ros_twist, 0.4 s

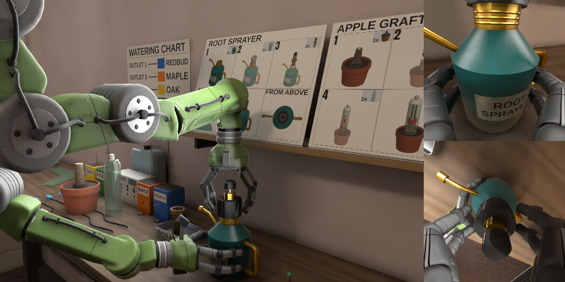R 587 -117 173, 0 -1 -100, 57 -82 1, 66, tips 18 -41 146, 18 41 147, -18 41 147, -18 -41 146. L 585 -116 56, 93 -36 -10, -37 -93 0, 94, tips 18 55 148, 18 -55 147, -18 -55 147, -18 55 147. Base. Camera -22 -715 455, 67 73 -15, 73 -68 0

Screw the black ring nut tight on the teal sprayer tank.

right_twist: {linear: {x: 0.000, y: 0.000, z: 0.001}, angular: {x: 0.00, y: 0.01, z: 0.55}}
right_gripper: {position: 0.059}
right_thumb: {thumb_x: 0.000, thumb_y: 0.014, thumb_z: 0.000}
right_index: {index_x: 0.000, index_y: -0.016, index_z: 0.000}
right_middle: {middle_x: 0.000, middle_y: -0.015, middle_z: 0.000}
right_ring: {ring_x: 0.000, ring_y: 0.015, ring_z: -0.001}
left_twist: {linear: {x: 0.000, y: 0.000, z: 0.000}, angular: {x: 0.00, y: 0.00, z: 0.00}}
left_gripper: {position: 0.080}
left_thumb: {thumb_x: 0.000, thumb_y: 0.000, thumb_z: 0.000}
left_index: {index_x: 0.000, index_y: 0.000, index_z: 0.000}
left_middle: {middle_x: 0.000, middle_y: 0.000, middle_z: 0.000}
left_ring: {ring_x: 0.000, ring_y: 0.000, ring_z: 0.000}
cmd_vel: {linear: {x: 0.000, y: 0.000}, angular: {z: 0.000}}
